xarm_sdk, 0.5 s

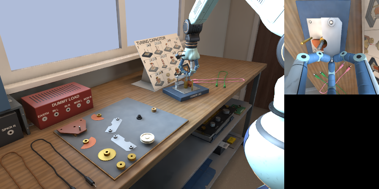R 476 -269 890, 0 0 -100, 71 -70 0, 9, tips 0 -12 131, 11 6 131, -11 6 132. Base. Camera -57 641 1234, 64 -65 -40, -72 -69 -3
arm.set_servo_cartesian([476.4, -268.9, 890.0, -179.9, 0.3, 45.5])
arm.set_gripper_position(54)
arm.move_thumb(0.0, -12.4, 131.2)
arm.move_index(10.5, 6.0, 131.3)
arm.move_middle(-11.3, 6.5, 132.4)
base.move(0.0, 0.0, 0.0)

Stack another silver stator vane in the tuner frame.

arm.set_servo_cartesian([475.9, -268.6, 876.4, -179.9, 0.3, 45.5])
arm.set_gripper_position(0)
arm.move_thumb(0.0, -3.5, 125.4)
arm.move_index(-1.3, -0.3, 122.5)
arm.move_middle(2.7, -2.5, 120.4)
base.move(-0.1, -0.1, 0.0)
